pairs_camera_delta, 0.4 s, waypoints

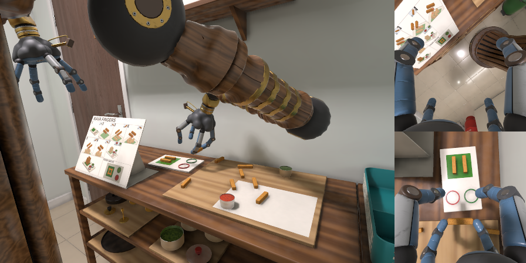R -23 56 1009, -35 81 48, 93 23 28, 96, tips 0 -58 179, 58 0 179, 1 58 179, -58 -1 179. L -493 -132 728, 24 93 27, 84 -7 -54, 195, tips 0 110 179, 110 0 179, 0 -110 179, -110 0 179. Camera 411, -6 -97 -23

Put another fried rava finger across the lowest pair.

R: position x=-81 y=+5 z=+56 rotation rx=+0.6 ry=-2.7 rz=-0.4 grip=-4 thumb thumb_x=+0 thumb_y=+0 thumb_z=+0 index index_x=+1 index_y=+0 index_z=+0 middle middle_x=-3 middle_y=-4 middle_z=+0 ring ring_x=+3 ring_y=+2 ring_z=+0 | L: position x=+0 y=+0 z=+0
